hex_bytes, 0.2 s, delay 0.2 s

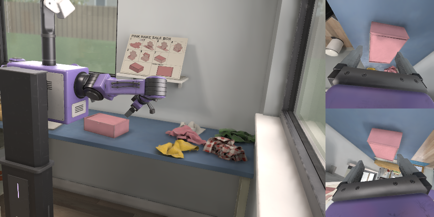R -151 440 1608, -49 65 58, -41 42 -81, 94. L -446 451 1747, 38 92 -10, 44 -9 89, 94. Base. Camera 629, 2 25 97, 100 -7 0

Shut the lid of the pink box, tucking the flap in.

80080080080080080000080C8027FB7FC803810000800800800
